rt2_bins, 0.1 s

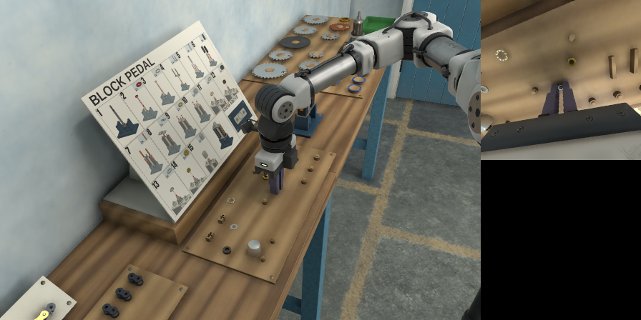R 633 -28 13, 0 -1 -100, -7 -100 1, 9. Camera 354 624 643, 39 -69 -61, -89 -45 -7

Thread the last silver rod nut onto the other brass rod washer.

0 128 126 134 128 128 135 240
